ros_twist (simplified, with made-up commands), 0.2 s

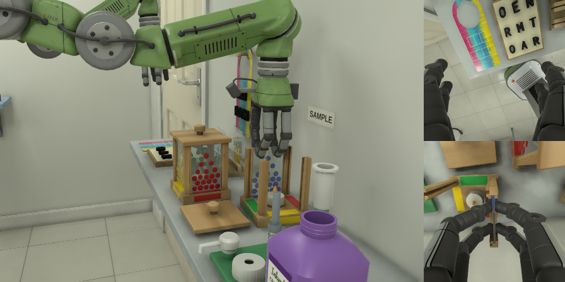R 533 -497 120, 0 1 -100, 51 86 1, 0, tips 18 -7 146, 18 6 146, -18 6 146, -18 -7 146. L 617 -2 219, 6 -8 -99, -71 -70 1, 126, tips 18 74 147, 18 -74 147, -18 -74 147, -18 74 147. Camera -69 -959 333, 67 70 -25, 72 -69 1

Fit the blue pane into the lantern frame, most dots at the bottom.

right_twist: {linear: {x: -0.001, y: 0.000, z: -0.007}, angular: {x: 0.00, y: 0.00, z: 0.00}}
right_gripper: {position: 0.000}
right_thumb: {thumb_x: 0.000, thumb_y: -0.046, thumb_z: 0.021}
right_index: {index_x: 0.000, index_y: 0.063, index_z: 0.030}
right_middle: {middle_x: 0.000, middle_y: 0.067, middle_z: 0.033}
right_ring: {ring_x: 0.000, ring_y: -0.067, ring_z: 0.031}
left_twist: {linear: {x: 0.000, y: 0.000, z: 0.000}, angular: {x: 0.00, y: 0.00, z: 0.00}}
left_gripper: {position: 0.126}
left_thumb: {thumb_x: 0.000, thumb_y: 0.000, thumb_z: 0.000}
left_index: {index_x: 0.000, index_y: 0.000, index_z: 0.000}
left_middle: {middle_x: 0.000, middle_y: 0.000, middle_z: 0.000}
left_ring: {ring_x: 0.000, ring_y: 0.000, ring_z: 0.000}
